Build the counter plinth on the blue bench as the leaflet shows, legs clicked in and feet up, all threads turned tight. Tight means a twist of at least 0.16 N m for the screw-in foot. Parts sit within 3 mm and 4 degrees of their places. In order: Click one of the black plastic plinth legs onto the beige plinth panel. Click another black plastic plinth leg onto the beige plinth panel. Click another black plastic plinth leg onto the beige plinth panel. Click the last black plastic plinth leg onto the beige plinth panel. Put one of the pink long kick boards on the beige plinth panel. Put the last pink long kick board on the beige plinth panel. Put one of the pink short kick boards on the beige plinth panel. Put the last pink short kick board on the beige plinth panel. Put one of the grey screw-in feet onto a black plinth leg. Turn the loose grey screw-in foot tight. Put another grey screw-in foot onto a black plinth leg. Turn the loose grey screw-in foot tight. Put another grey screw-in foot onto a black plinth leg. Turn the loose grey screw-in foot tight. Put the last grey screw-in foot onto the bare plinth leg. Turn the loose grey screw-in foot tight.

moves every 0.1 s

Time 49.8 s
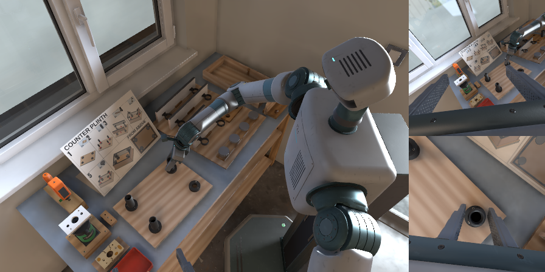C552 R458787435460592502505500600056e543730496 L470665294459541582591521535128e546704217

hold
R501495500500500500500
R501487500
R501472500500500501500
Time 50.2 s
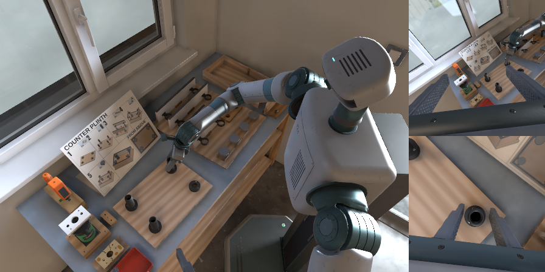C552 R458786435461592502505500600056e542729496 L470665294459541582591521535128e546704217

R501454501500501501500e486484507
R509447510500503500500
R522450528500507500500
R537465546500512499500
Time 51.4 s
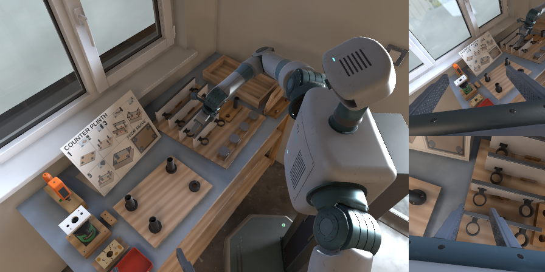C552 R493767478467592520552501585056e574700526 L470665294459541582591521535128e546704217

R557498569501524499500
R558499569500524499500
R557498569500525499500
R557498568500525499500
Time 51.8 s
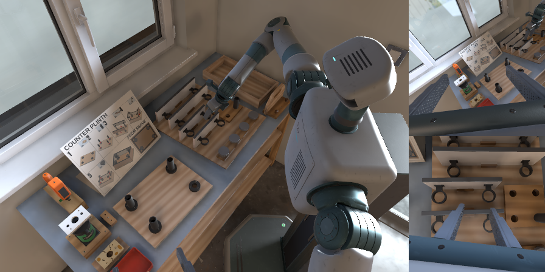C552 R510767500473592528573500569056e583668535 L470665295459541582591521535128e546704217

R557498567500525499500
R558498568499524499500
R559498569499523499500
R558500567500521500500
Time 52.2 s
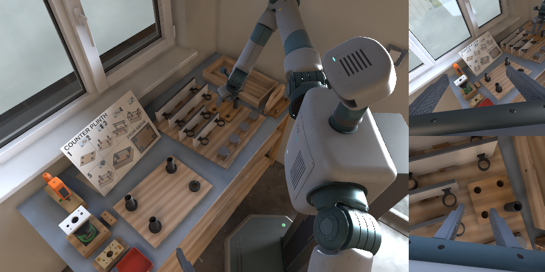C552 R527767521482593533588500548056e581639533 L470665294459541582591521535128e546704217

R554505562500517500500
R546509552500511500500
R535512540500506499500
R523510526
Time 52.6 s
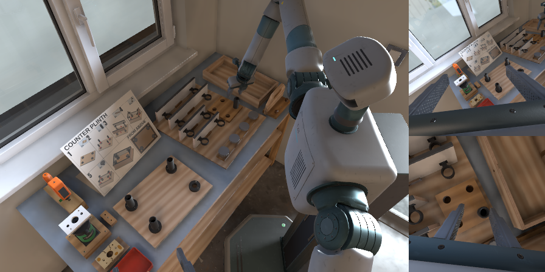C552 R541769537486593535594501535056e584630531 L470665294459541582591521535128e546704217

R513506514
hold
hold
hold
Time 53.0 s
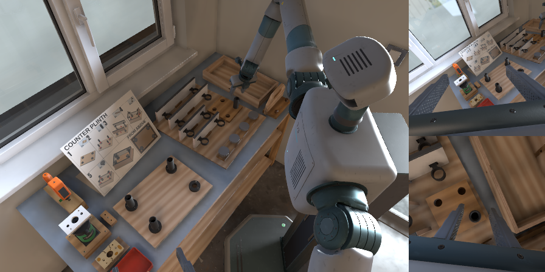C552 R545771542488593535594500533056e584630531 L470665295459541582591521535128e546704217

hold
hold
R501500499
R500500498
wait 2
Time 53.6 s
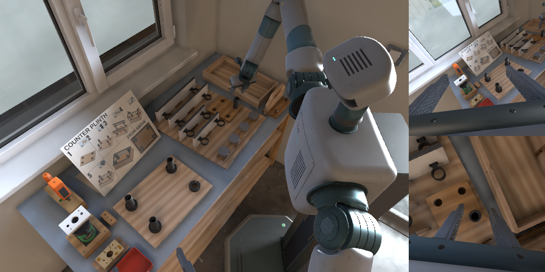C552 R545771541488593535594500533056e584630532 L470665295459541582591521535128e546704217

R501499499
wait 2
R501506500
R501514499
R501526499
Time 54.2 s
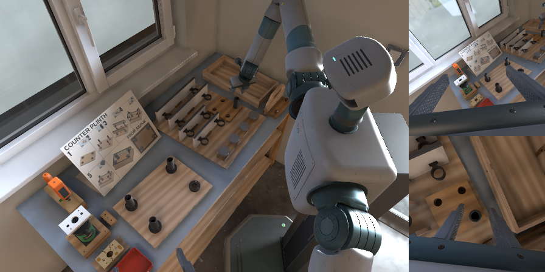C552 R545772541488593535594500533056e584632532 L470665294459541582591521535128e546704217

R501534499500501501500
R501538499
R501536500
R501529499
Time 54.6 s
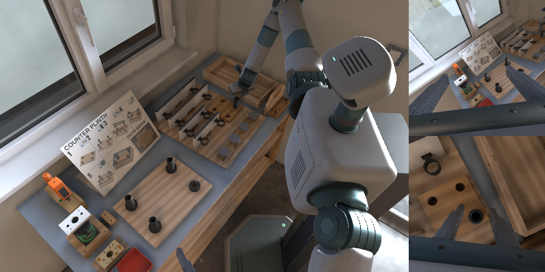C552 R545783541488593535595500533056e585644534 L470665295459541582591521535128e546704217

R501521499
R501512499
hold
hold
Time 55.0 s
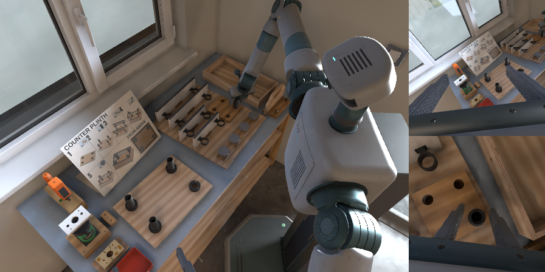C552 R545789541487593535595500533056e585650535 L470665295459541582591521535128e546704217

hold
R501500500500500500460
R501500500500500500460
R501500500500500500460
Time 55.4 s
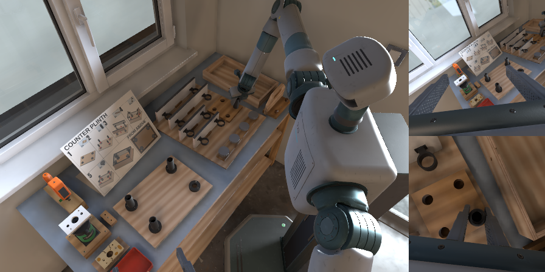C552 R545789541487593535595500533031e585650535 L470665295459541582591521535128e546704217

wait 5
R501492500
R500483500e495484498
R499467499
R496453495500499500500
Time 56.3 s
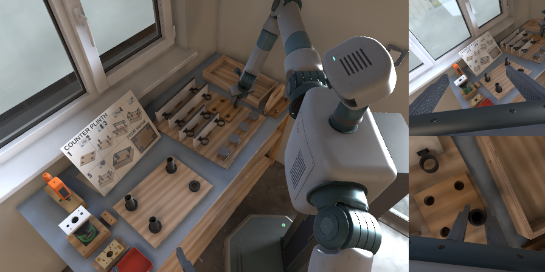C552 R545787541487593536595500533031e585646535 L470665295459541582591521535128e546704217

R485442486500495500500
R472438474500490500500e491447488
R457445461500484500500e488461490
R447457451500479500500e485480494
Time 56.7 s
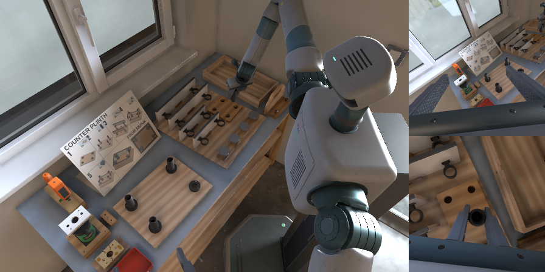C552 R540770537485592535592500538031e582630531 L470665295459541582591521535128e546704217

R440471443499476500500e486502500
R437482438499474500500e486524505
R438491434499473500500e491547510
R441496432500473501500e499571513
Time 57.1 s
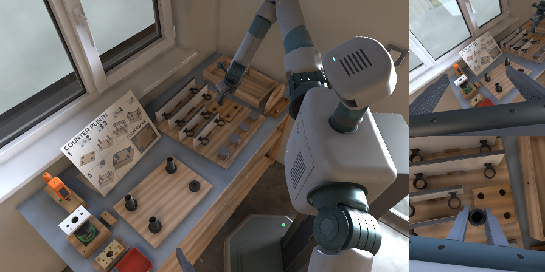C552 R519760517477593529578499563031e578634532 L470665294459541582591521535128e546704217

R451498437500476501500
R461498445500480501500
R468498452500483501500e522616498
R471498448499483501500
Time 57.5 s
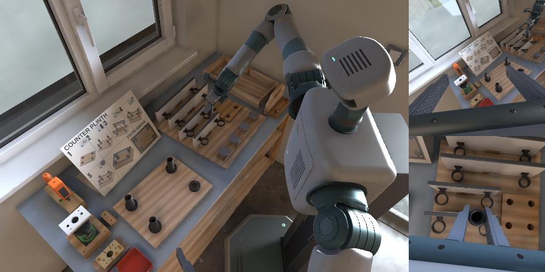C552 R505760498471593523561499579031e583664535 L470665295459541582591521535128e546704217

R469498437500479501500
R469499424500476500500
R471499415500474500500
R476499411500473501500
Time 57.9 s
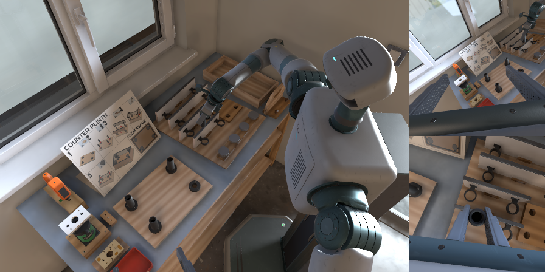C552 R495760478466593515541500591031e578699527 L470665295459541582591521535128e546704217

R483498408500473501500
R490499408500473501500
R497499407499473500500
R503503408499474500500e452546451
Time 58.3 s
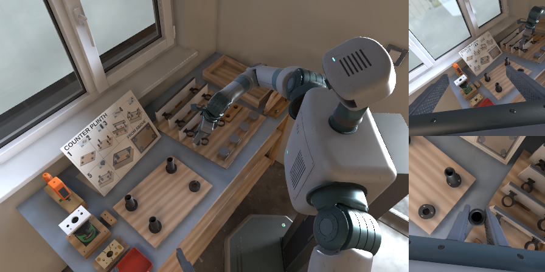C552 R491760449463593505513499599031e563720513 L470665294459541582591521535128e546704217

R509510410499474500500
R515520417499478500500
R520530428500482500500
R522534444499488500500
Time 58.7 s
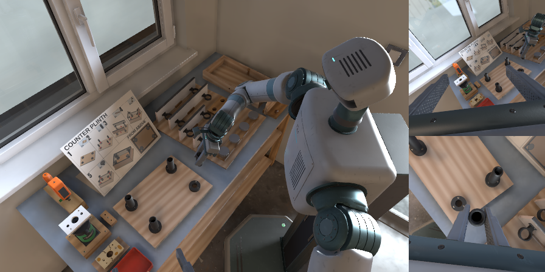C552 R494765423463593496488500599031e552733498 L470665294459541582591521535128e546704217

R521532461
R516523477
R510514488
R505506496
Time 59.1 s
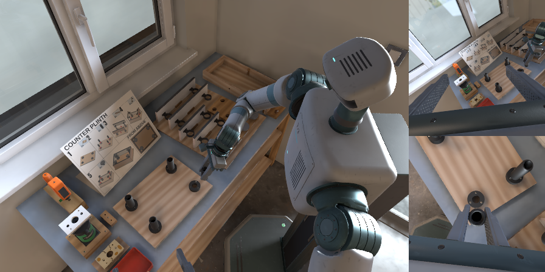C552 R499774412463593493482500598031e555740491 L470665294459541582591521535128e546704217

R502502499500500500500
R501500501
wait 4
R501499502
hold
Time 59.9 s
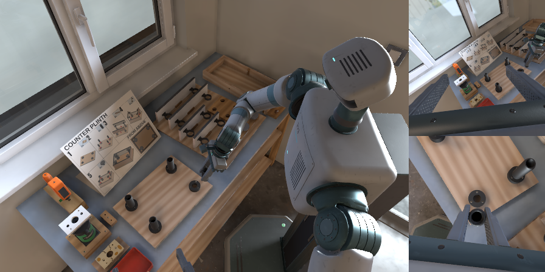C552 R499774412463593493482500598031e555740491 L470665294459541582591521535128e546704217

R501499502
hold
hold
R493500499
R484501497
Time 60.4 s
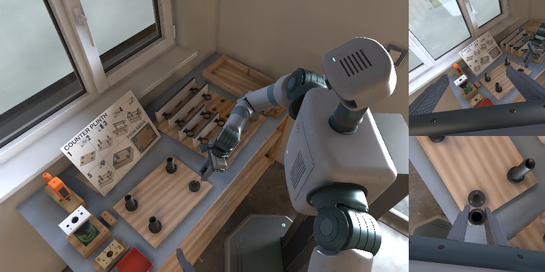C552 R499775412463593493482500598031e555740491 L470665294459541582591521535128e546704217

R473504495
R468508494
R472514495500500501500
R480519496
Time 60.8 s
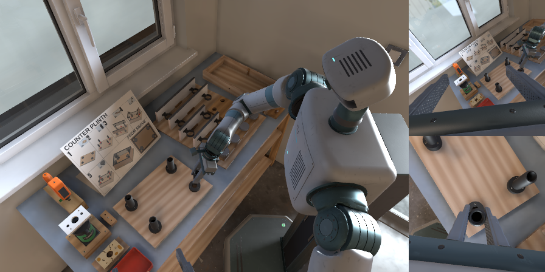C552 R490777411464593493482500598031e550740488 L470665294459541582591521535128e546704217

R489519498
R496518500
R499515500
R500514501
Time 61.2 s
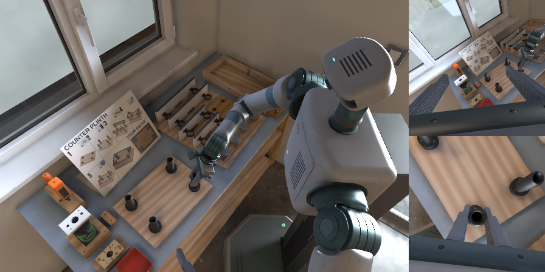C552 R487783410463593493482500598031e551741487 L470665294459541582591521535128e546704217

R500513501
R501513501
hold
hold
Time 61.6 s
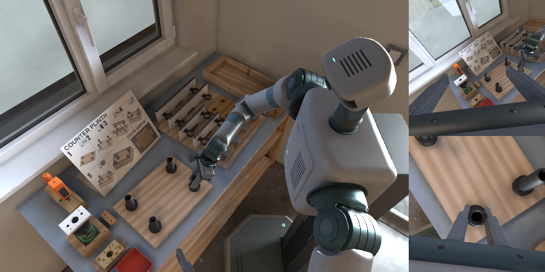C552 R487787410463592493482500598031e553742487 L470665294459541582591521535128e546704217

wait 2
R501504501
R501507501
R501510501
R501513501
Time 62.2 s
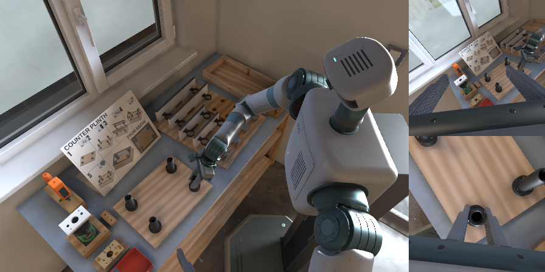C552 R487787410462592493482500598031e553742487 L471665294459541582591521535128e546704217

R501513501
R501512502
R501509502
R501504502
